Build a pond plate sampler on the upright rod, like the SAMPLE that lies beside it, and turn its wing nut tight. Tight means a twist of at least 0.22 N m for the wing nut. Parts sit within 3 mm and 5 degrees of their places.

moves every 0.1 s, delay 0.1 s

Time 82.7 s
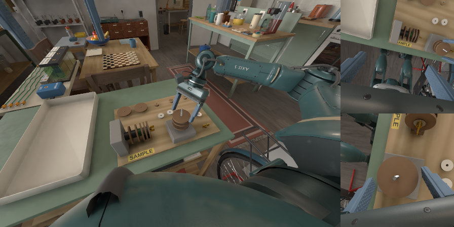C547 R510589335467589468431500572086e595545321 L448518315501600500592499538110e411478252 E478546

R491469521500500500494
R485481534
R480497542500500500484
R480515543
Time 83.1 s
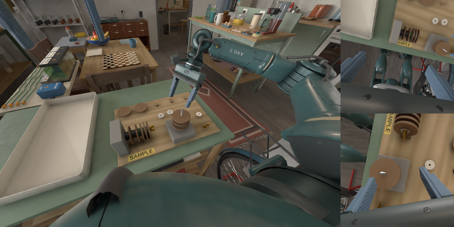C547 R505579346467589468431500572075e589542325 L448518315501600500592499538110e411478252 E478546

R482528540500500500480
R486540532
R489547525501500500488
R492549517
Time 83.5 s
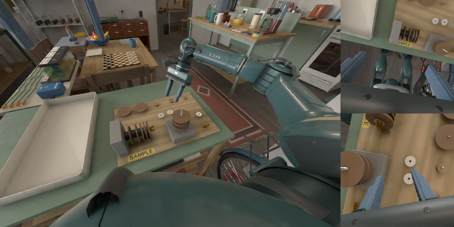C547 R498591361467589468430500572047e575546331 L448518315501600500592499538110e411478252 E478546

R495547511
R498538506
R499527502
R499513500
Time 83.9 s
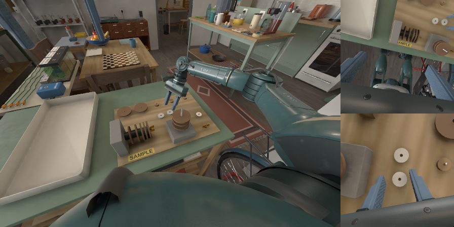C547 R497609365467589468430500572045e569554332 L448518315501600500592499538110e411478252 E478546

R500505500
hold
hold
R501507501
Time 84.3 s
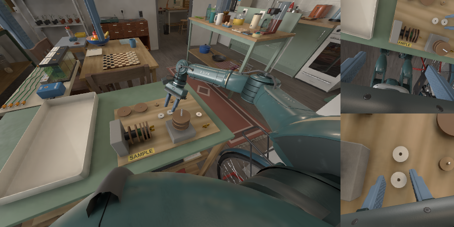C547 R497611365467589469430500572045e569555332 L448518315501600500592499538110e411478252 E478546

R502514501499500500493e498502500
R502517501
R501514501
hold
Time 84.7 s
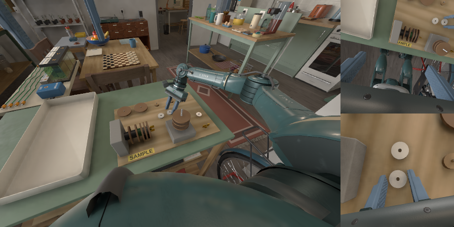C547 R497616366467589468430500572038e568556332 L448518315501600500592499538110e411478252 E478546

R500503499
hold
R501500500500500500489
hold
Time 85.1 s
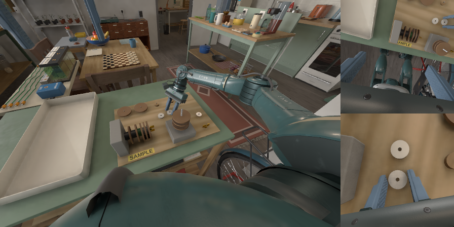C547 R497617366467589468430500572037e568557332 L448518315501600500592499538110e411478252 E478546

R500500500
hold
hold
R500500500500500500494
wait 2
R501488499
R501474497
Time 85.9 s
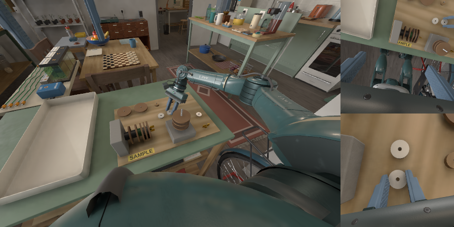C547 R497617366467589468430500572031e568557331 L448518315501600500592499538110e411478252 E478546

R504460491
R506453483
R510451477
R511453472500500499500
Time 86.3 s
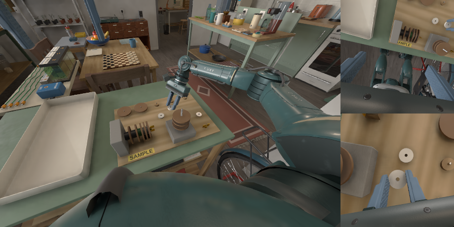C547 R499603362467589468431500572031e574551331 L448518315501600500592499538110e411478252 E478546

R512456469
R513459466500500500500
R515466463
R515474462
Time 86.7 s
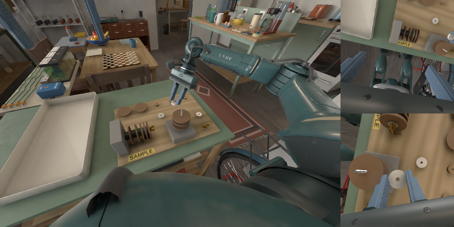C547 R503584349467589469431500572031e585544327 L448518315501600500592499538110e411478252 E478546

R512487467
R509499476e515497490
R505503487e509498494
Re503498498
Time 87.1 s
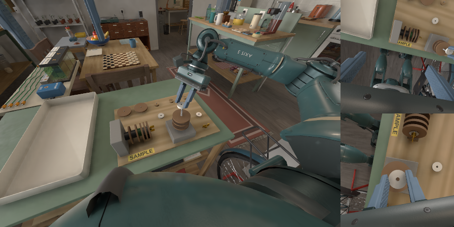C547 R509578336467589469431500572031e594542322 L448518315501600500592499538110e411478252 E478546

hold
hold
R500502500
R499504500
